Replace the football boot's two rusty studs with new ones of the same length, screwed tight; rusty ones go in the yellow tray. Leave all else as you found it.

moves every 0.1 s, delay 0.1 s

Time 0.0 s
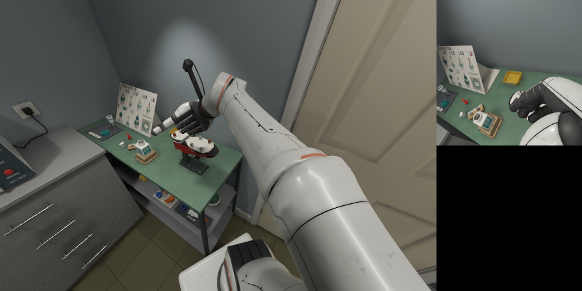C540 R456579370415552496519538591137t521485675i530648677m506649678r482650673l460647646e529541240

hold
R501498500
R501494500e500494500
R500488500e500487500
R500482500e500481500
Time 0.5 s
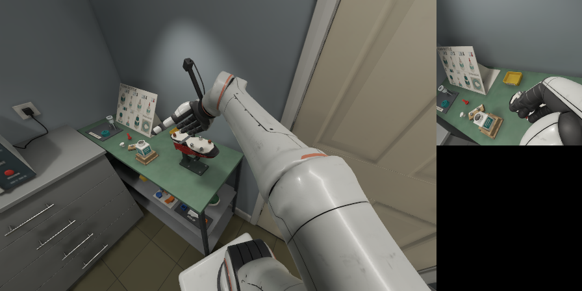C540 R456579370415552496519538591137t521485675i530648677m506649678r482650673l460647646e529541240

R500477500e500479500
R501472500e500478501
R501475500e500479500
R500478501e500479500
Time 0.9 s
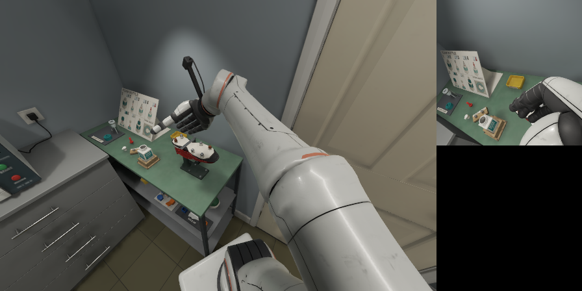C540 R456577370415552496519538591137t521485675i530648677m506649678r482650673l460647646e529541240

R500480501e500479501
R500479500e500479500
R501478500e500479500
R500479500e500479500
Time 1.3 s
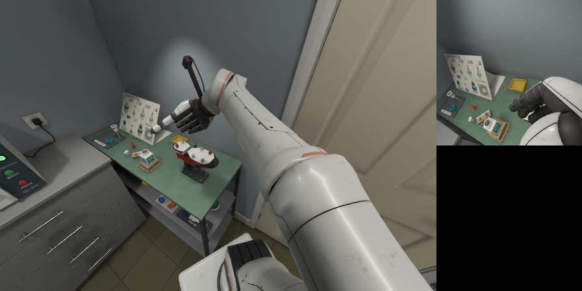C540 R456577370415552496519538591137t521485675i530648677m506649678r482650673l460647646e529541240

R500479500e500479500
R500479500e500479500
R501480500e500479500
R501480500e500479500
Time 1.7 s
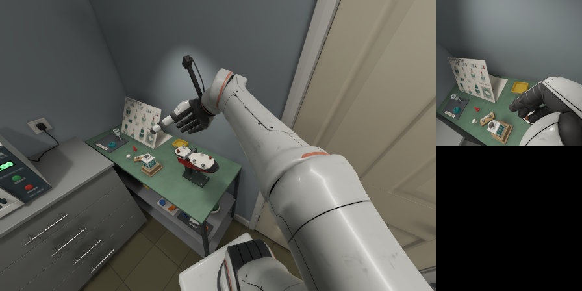C540 R456577370415552496519538591137t521485675i530648677m506649678r482650673l460647646e529541240

R501479500e500479500
R500478500e500479500
R500479500e500479500
R500483500e500479500
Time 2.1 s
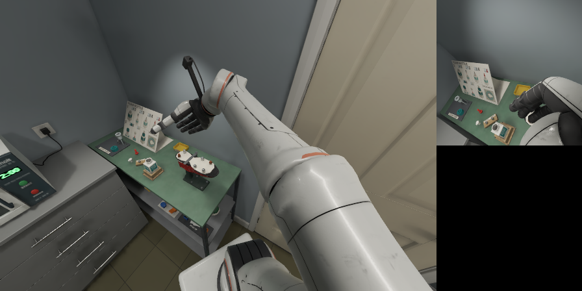C540 R456577370415552496519538591137t521485675i530648677m506649678r482650673l460647646e529541240

R501490500e500484500
hold
hold
hold
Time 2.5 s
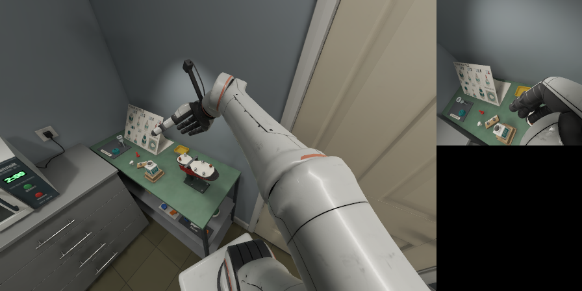C540 R456579370415552496519538591137t521484675i530648677m506649678r482650673l460647646e529541240

hold
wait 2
B499506495
B497515487
R498499499 B496527477
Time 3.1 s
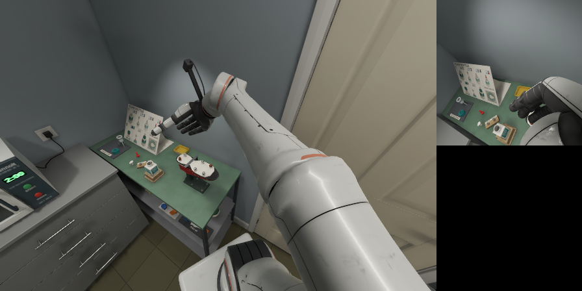C540 R456579370415552496519538591137t521484675i530648677m506649678r482650673l460647646e528541239

B495537468
B494546461
B493553454
B492560449
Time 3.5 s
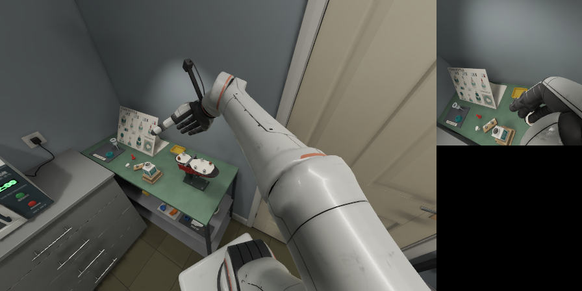C540 R456579370415552496519538591137t521484675i530648677m506649678r482650673l460647646e526541238

B492564445
B492566443
B492566442
B492566443
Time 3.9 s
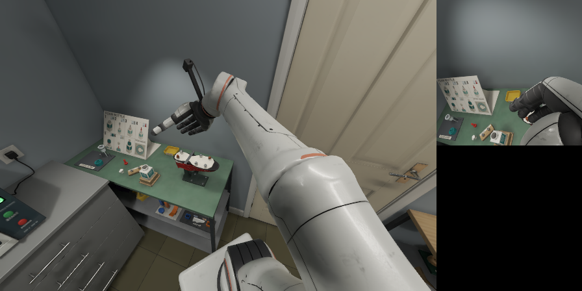C540 R456579370415552496519538591137t521484675i530648677m506649678r482650673l460647646e526541238

B492561447
B493555452
B494549457
B495541465
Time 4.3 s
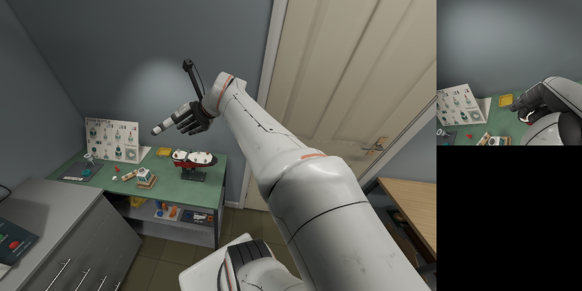C540 R456579370415552496519538591137t521484675i530648677m506649678r482650673l460647646e527541239

B495531473
B496520482
B498509491
B502506494
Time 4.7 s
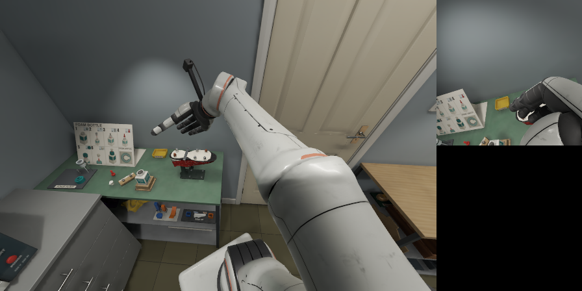C540 R456579370415552496519538591137t521484675i530648677m506649678r482650673l460647646e530541240

B506511490
B511522481
B515533471
B519542463
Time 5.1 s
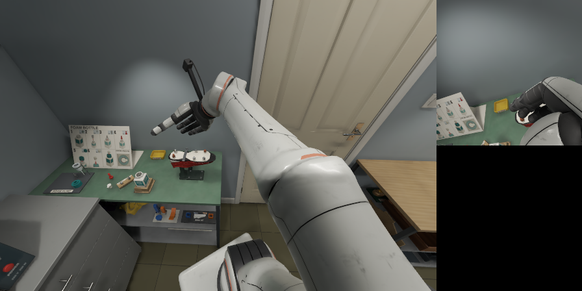C540 R456579370414552496519538591137t521484675i530648677m506649678r482650673l460647646e526541240

B523548456
B527553451
B529556447
B530559445
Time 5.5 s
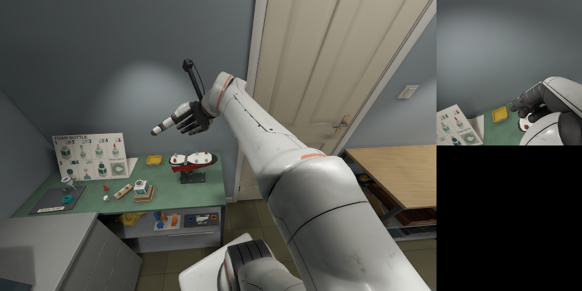C540 R456579370415552496519538591137t521484675i530648677m506649678r482650673l460647646e525541240

B531559444
B530558445
B528556448
B526552452
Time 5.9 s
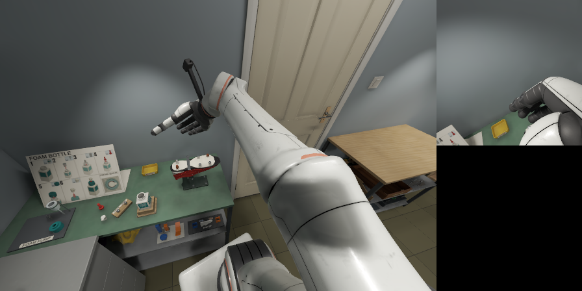C540 R456579370415552496519538591137t521484675i530648677m506649678r482650673l460647646e526541240

B523546457
B519539464
B514530472
B510520481
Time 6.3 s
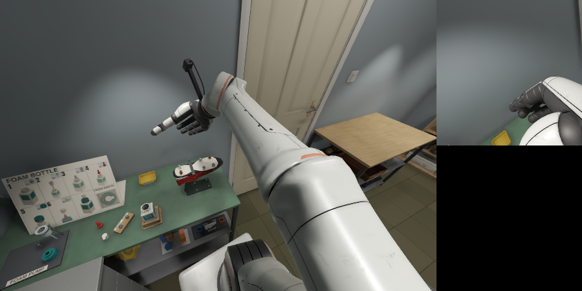C540 R456579370415552496519538591137t521484675i530648677m506649678r482650673l460647646e528541240

B505510490
hold
hold
hold
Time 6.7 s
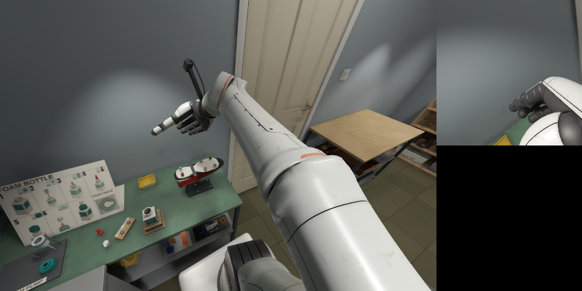C540 R456579370415552496519538591137t521484675i530648677m506649678r482650673l460647646e530541240

hold
hold
Ri499500500m500497500
Ri497500500m500473498r500485502l500497502
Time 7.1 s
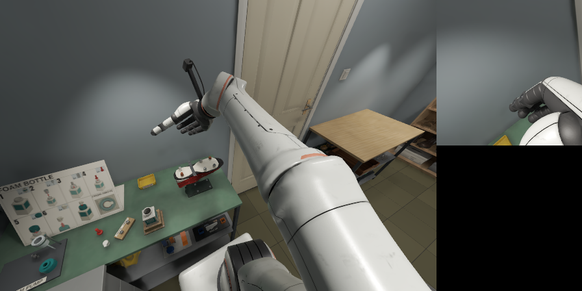C540 R456579370415552496519538591137t521485675i530649677m506648678r482650673l460647646e529541240

Ri494500500m501438479r501441491l502469509
Ri493500499m502425446r502417458l509424494
Rm503447440r503432425l510415454
Rm502479459r502471437l506449436
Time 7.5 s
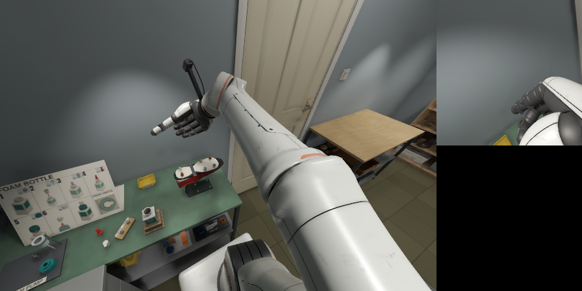C540 R456579370415552496519538591100t521484675i522644678m508566626r484561627l468567636e529541240

Rm501496485l501487453
Rm500499492r501500492l500502483
Ri500501500m500500494r501500497l501502492
R501501501499501500500t500506501i500496500
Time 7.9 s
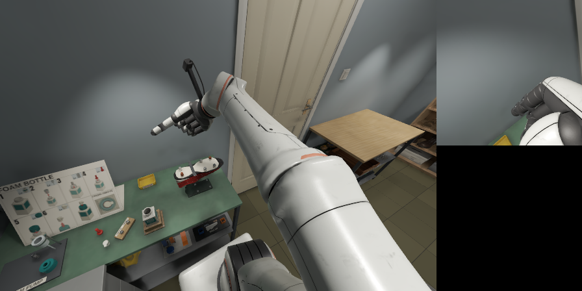C540 R456579370415552496519538591097t521484675i522643678m509562607r486557595l469555588e529541240

R502504502497502499500t500511501i500490500m500500498
R502506502495503498500t500514501i500488500
R502508502493504497500t500513500i500489500
R502510502492505496500t500512500i500488500
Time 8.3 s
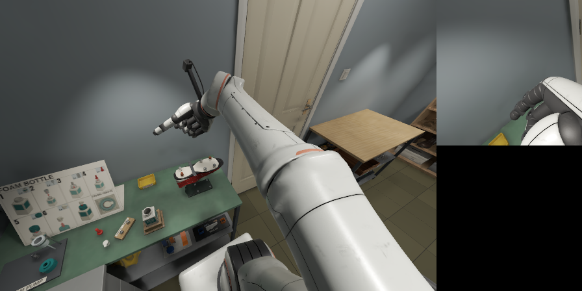C540 R457582371416554496524544587075t522500677i522630678m509562606r486557594l470556585e530541242

R502512503491506496500t500512500i500488500
R502514504489508495500t500512500i500489500
R501515504488509495500t500511500i500488500
R501517504488510494500t500510500i500488500
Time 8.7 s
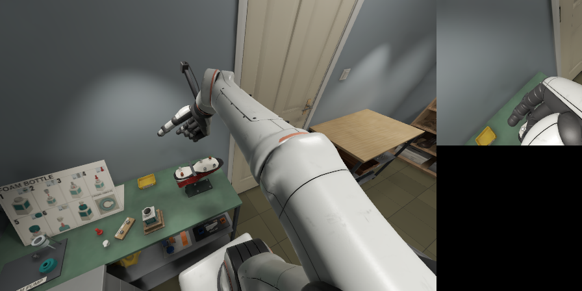C540 R457588372419559497537554575052t522515677i522614678m509562606r486557594l470556585e530539247

R502518504488510494500t500510500i500488500
R502518504487511493500t500510500i500488500
R501519504487512493500t500510500i500495500
R500520504487513492500t499510500i499494500
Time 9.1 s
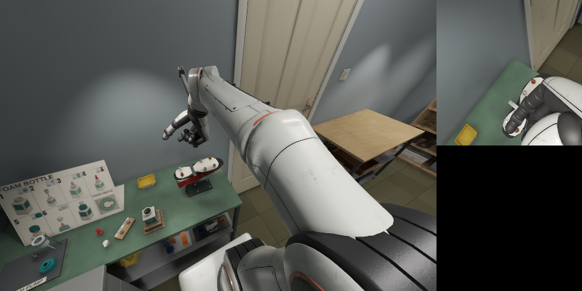C540 R458596374425566499554563556032t522528677i522600678m509562605r486557594l470556585e529536256

R501521504486514492500t499500500i500498500
R500521504487515492500t501509498i501486497m500500498r499501498l500500498
R500522504487517491500t500502500i499498500m500500501r499500500l500499500
R499523504488518491500t500504500i499501500m500500501
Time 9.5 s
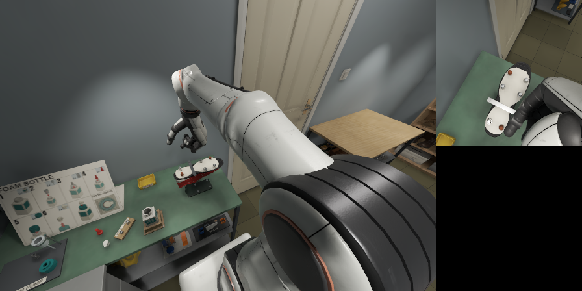C540 R459606376433574502572564529020t522536676i522592677m509561604r486557593l470556584e525535268

R499524504488519491500t500501500i499500500l500500501
R499523504489519491500t501517496i502483495m500500497r500501497l501501497
R499522504490520491500t500501500i500501500m500501500r500501500l501500500
R498521503492519492500t500505500i500497500m500500499r500500499l501500499
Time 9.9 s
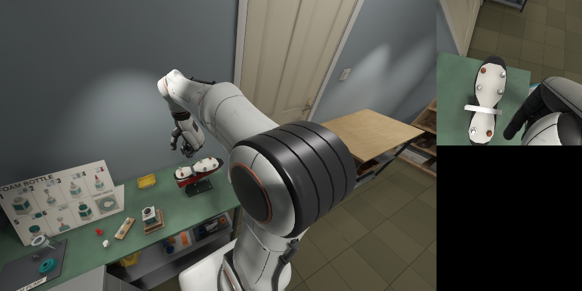C540 R459617378445583507583555495008t522545674i523586675m509562604r486557592l470556583e518535281

R498519503494518493500t499492502i498510502m500500502r500500502l500500501
R499517502495516494500i499506501r500500501
R499514502496514495500t500495501l500500501
R499512501497512496500
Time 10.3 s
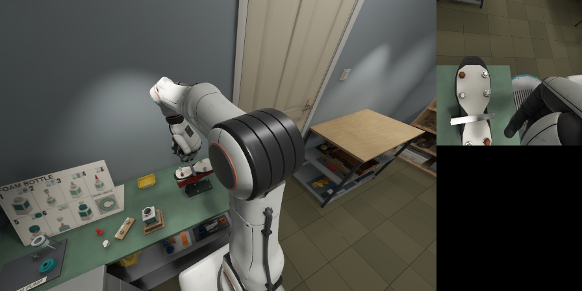C540 R459625380456589513584545470020t521537676i522595678m509562606r486557594l470556584e512536290

R499510501498511497500
R499508501498509497500
R500506501499507498500
R500503500499504499500
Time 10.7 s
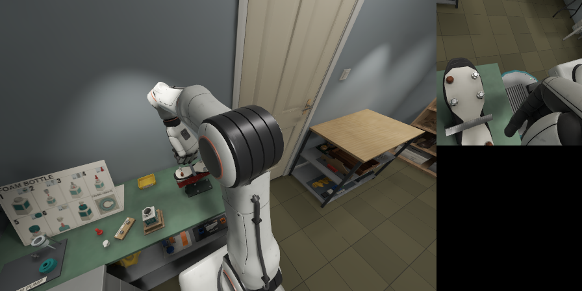C540 R458629381463591516581541457021t521536677i522596678m509562606r486557594l470556585e509538294

hold
R501500499500500500500
hold
hold
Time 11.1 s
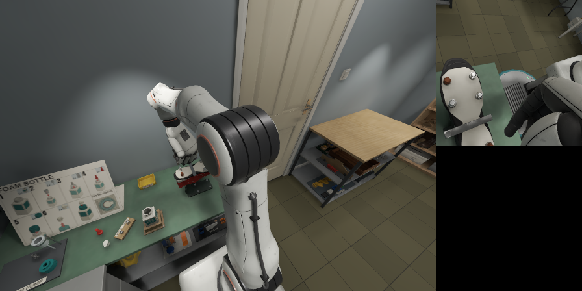C540 R458629380463592516580540456021t521536677i522596678m509562606r486557594l470556585e508538295

R499505499500494496500
R495514498501484490500
R492522498501474484500
R490526498501467480500
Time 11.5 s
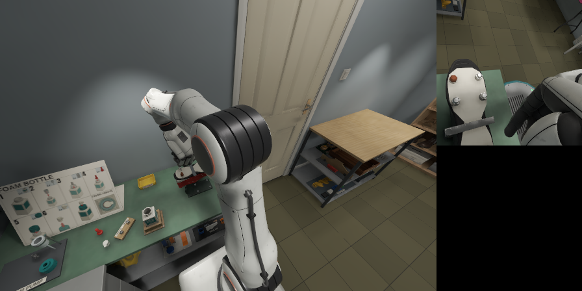C540 R457635380473596509593529476021t521536677i522596678m509562606r486557594l470556585e504539297

R490525498501465479500
R492521498500467479500
R494518499500473483500
R496517499499480488500
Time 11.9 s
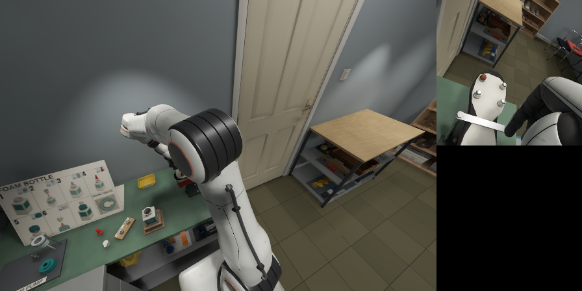C540 R455645379500600502597500522021t521536677i522596678m509562606r486557594l470556585e494543300

R499511499499489493500
R500504499500496498500
R501500499501499500500
R502499499
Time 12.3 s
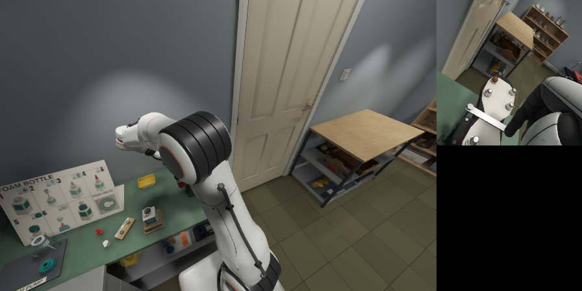C540 R454648379506600502594494533021t521536677i522596678m509562606r486557594l470556585e492544300

hold
R502503499
R502510498
R502514498
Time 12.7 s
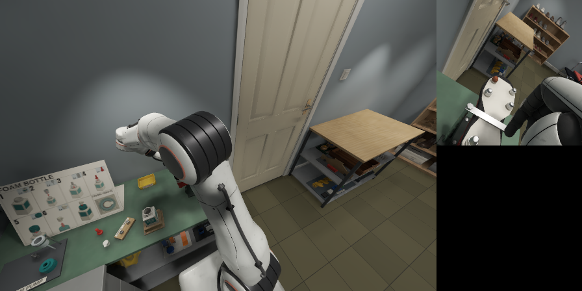C540 R455650378506600502594494533021t521536677i522596678m509562606r486557594l470556585e492544300

R501513499t500501500
R501510499t500506500i500496500
R501507500
R501504499t500505500i500496500
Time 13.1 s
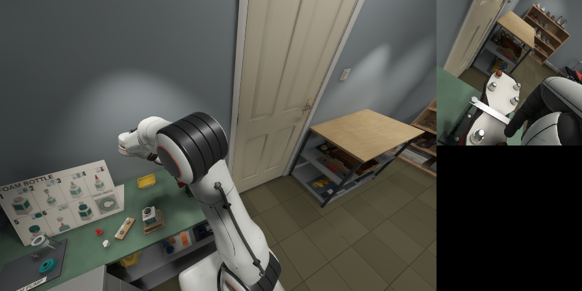C540 R454655378506600502594494533015t521541677i522593678m509562606r486557594l470556585e490545301

R502502499t500504500i500496500
Rt500504500i500496500
R501500500t500499500i500496500
Ri500495500
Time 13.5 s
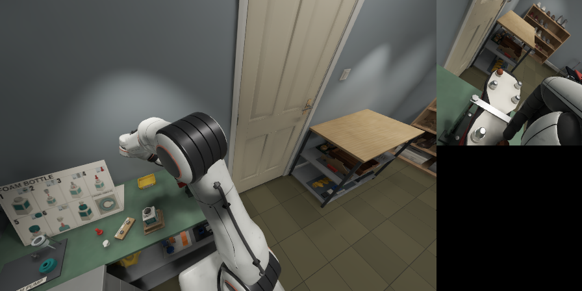C540 R455656378506600502594494533011t521543677i522589678m509562606r486557594l470556585e490545302

Ri500495500
Ri500495500
Ri500495500
Ri501495500
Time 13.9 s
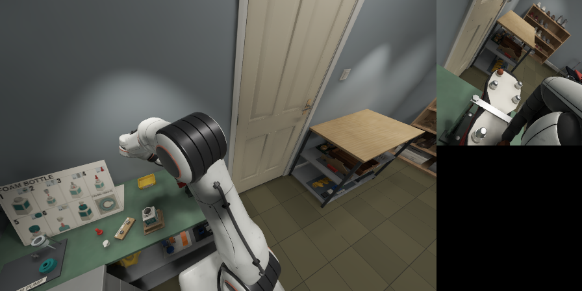C540 R454656378506600502594494533009t521542677i522583678m509562606r486557594l470556585e490545302

Rt501505499i501496499m500500499
Rt501513497i502489496m500500496r500501497l501500497
Rt502523493i503480491m500499495r500500496l501501496
Rt503528491i504475489m500500495r500500496
Rt505527491m500500495r500500496l501501496
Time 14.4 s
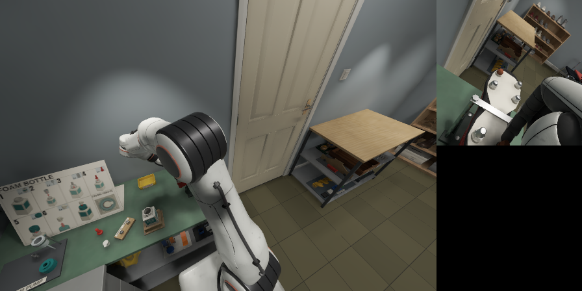C540 R455656378506600502594494533005t519545676i523581678m509561601r486557591l470556581e490545302

R501498500500494500500t507527491i505475490m500500496r500500496
R501498500500482500500m500500496r500501496l501501497
R501498500501470500500m500500496r500501496l500501497
R500498501501464500500t506525492m500500496r500501496l500501497
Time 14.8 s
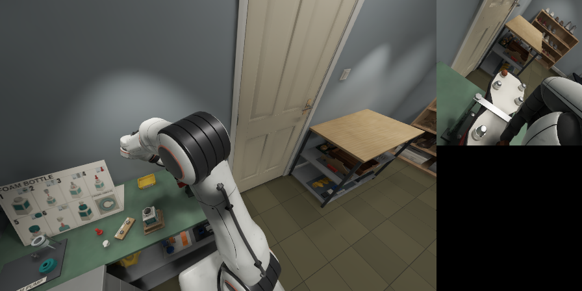C540 R455656378505600502587495549003t520547676i526580678m509562596r486558586l470557577e495542297

R500498502501462500500m500500496r500501496l500501497
R499498502501462501500
R497498502501463501500t504520493i502476489m500501497r499501497l500501497
R496498502501464501500t503519493i501477490m500502498r499502498
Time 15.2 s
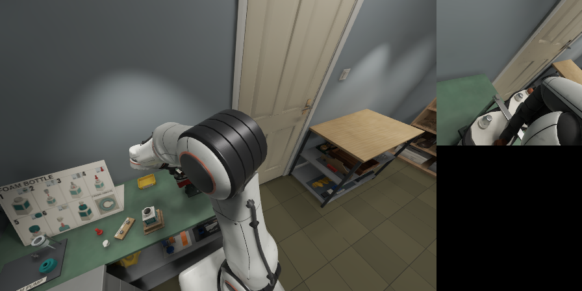C540 R456656378504600504549495587000t522551675i526579677m509562591r486559582l469559574e507536287

R496498501500468501500
R496498501498472500500t504519493i502476489m500501499r500502499
R496498501497475500500
R496499500497475500500
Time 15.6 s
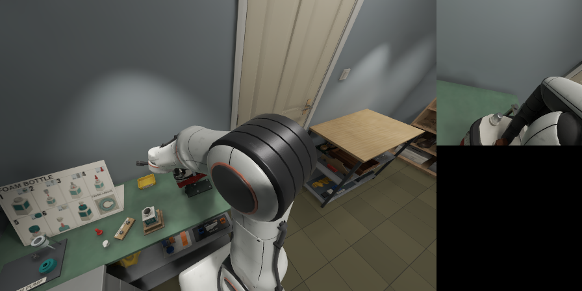C540 R455656379503600503506497600000t521552675i523579677m509564589r486561580l469559572e515535281

R497499499498476501500i504477491
R497499498499480502500
R497499497499484502500
R497499497499488502500
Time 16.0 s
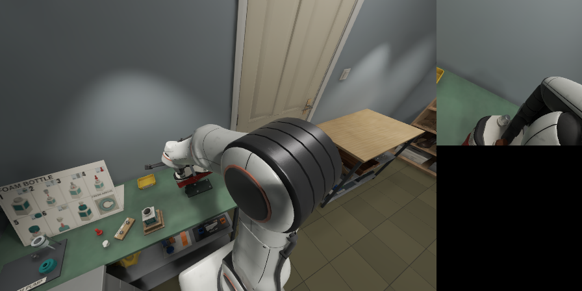C540 R455656379502600501475499597000t521552675i523580677m509564589r486561579l469559572e518535278

R497499497500492501500t503510497i502486495
R497498497500496501500t500501500i500498500
R497496498499498500500t500499500i500501500
R498491499497500499500t501498500i500501499
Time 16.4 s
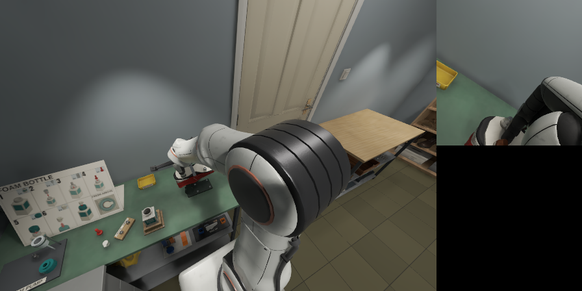C540 R455656379501600501465499594001t519551675i522582678m509564589r486561579l469559572e519534278

R498487500495500497500t502498500i500500499
R499485500493500496500t501497500i500501499
R500489500494500496500t501491501i499509500m500500503r500499502l500499502
R500494501t501489501i499513500m500498510r500497509l501497507
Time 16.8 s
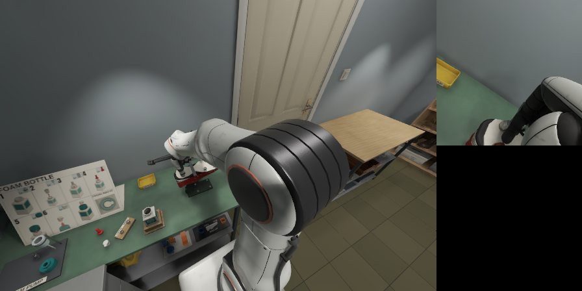C540 R455651379506600494466508594004t521548675i523583677m509564589r486561579l469559572e518535279

Rt500491501i499510501m500499507r500499507l500498505
Ri499505501m500497507r500499504l501498508
Rt500498501m500498506r500500503
Rl501499505
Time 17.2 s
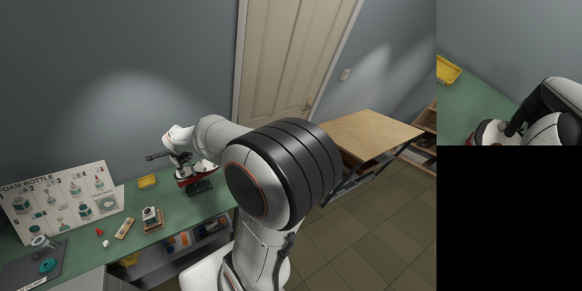C540 R455650379507599492466510593020t521538676i521596678m509561599r486559587l469556580e518535280

R501499499m499500503r500500503
R502498499m499501502r500500503l500500502
Rm500501502r500500503
R502499500m500501502r500499502
